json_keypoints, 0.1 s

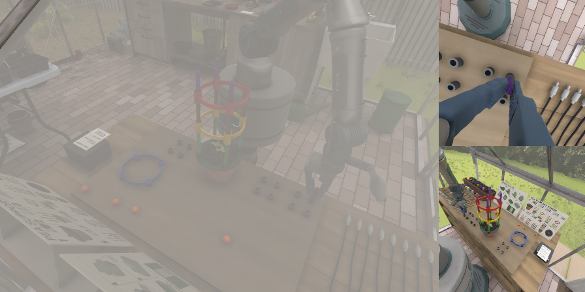R 274 472 886, 0 0 -100, -22 97 0, 10. Base. Camera 885 570 1533, -57 -49 -66, -68 73 4
{"arm": {"points": [274.0, 472.7, 1006.1, 277.4, 457.6, 886.1, 270.5, 487.3, 886.0]}, "base": [0.0, 0.0, 0.000]}

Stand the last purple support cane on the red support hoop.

{"arm": {"points": [273.9, 472.9, 1017.4, 276.1, 463.0, 897.4, 271.5, 483.0, 897.4]}, "base": [0.1, 0.3, 0.000]}
